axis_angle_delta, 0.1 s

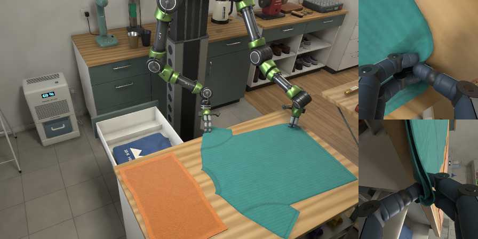R 391 -126 800, 86 -40 -31, 29 -13 95, 0, tips 0 -1 138, 12 9 144, -12 8 144. L 571 347 815, 0 0 -100, -65 76 0, 0, tips 0 2 139, 12 -8 143, -12 -2 141. Base. Camera 1454 -877 1901, -69 37 -62, 45 89 2

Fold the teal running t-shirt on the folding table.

right position: 0.0 0.0 0.2; thumb: 0.0 1.6 -0.9; index: 0.0 -1.8 -0.9; middle: 0.0 -1.9 -0.9
left position: 0.0 -0.1 -0.1; thumb: 0.0 -1.6 -1.0; index: 0.0 1.9 -0.9; middle: 0.0 1.3 -0.7
base: 0.0 0.0 0.0
